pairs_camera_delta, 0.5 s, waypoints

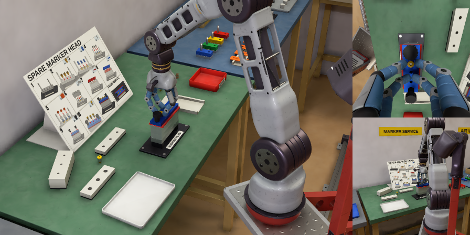R -45 -30 1726, 1 83 56, -92 -21 34, 14, tips 18 -15 147, 18 15 147, -18 8 146, -18 -9 146. Base. Camera 1078, 0 -83 -56

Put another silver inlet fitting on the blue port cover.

position x=-44 y=-21 z=-46 rotation rx=+0.2 ry=+12.4 rz=+8.6 grip=+7 thumb thumb_x=+0 thumb_y=-3 thumb_z=+0 index index_x=+0 index_y=+3 index_z=+0 middle middle_x=+0 middle_y=+11 middle_z=+0 ring ring_x=+0 ring_y=-9 ring_z=+0 | base forward=+0 left=+0 turn_left=+0.0
